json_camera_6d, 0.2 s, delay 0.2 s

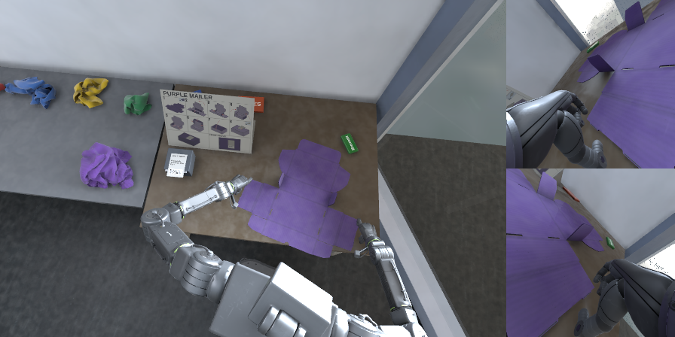R 466 279 1326, -1 25 97, -6 -97 24, 31, tips 13 9 91, 13 69 91, 5 37 63, -8 34 56, -18 33 50. L -43 89 1401, 8 28 96, -72 68 -14, 31, tips 13 -9 91, 13 -69 91, 5 -37 62, -8 -34 56, -18 -33 50. Base. Camera 1374, -1 -35 -94
{"right": {"position": [0.466, 0.279, 1.326], "rotation": [-0.998, 0.055, -0.021, -0.058, -0.968, 0.245], "gripper": 0.031, "thumb": [0.013, 0.009, 0.091], "index": [0.013, 0.069, 0.091], "middle": [0.005, 0.037, 0.063], "ring": [-0.008, 0.034, 0.056], "little": [-0.018, 0.033, 0.050]}, "left": {"position": [-0.043, 0.089, 1.401], "rotation": [0.685, 0.680, -0.261, -0.724, 0.676, -0.136], "gripper": 0.031, "thumb": [0.013, -0.009, 0.091], "index": [0.013, -0.069, 0.091], "middle": [0.005, -0.037, 0.062], "ring": [-0.008, -0.034, 0.056], "little": [-0.018, -0.033, 0.050]}, "base": [0.000, 0.000, 0.000]}

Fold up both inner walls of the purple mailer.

{"right": {"position": [0.468, 0.290, 1.354], "rotation": [-0.998, 0.054, -0.016, -0.057, -0.967, 0.247], "gripper": 0.031, "thumb": [0.013, 0.009, 0.090], "index": [0.013, 0.069, 0.092], "middle": [0.005, 0.037, 0.063], "ring": [-0.008, 0.034, 0.055], "little": [-0.018, 0.033, 0.050]}, "left": {"position": [-0.044, 0.099, 1.430], "rotation": [0.685, 0.680, -0.262, -0.724, 0.676, -0.137], "gripper": 0.031, "thumb": [0.013, -0.009, 0.091], "index": [0.013, -0.069, 0.092], "middle": [0.005, -0.037, 0.063], "ring": [-0.008, -0.034, 0.056], "little": [-0.017, -0.033, 0.050]}, "base": [0.000, 0.000, 0.000]}
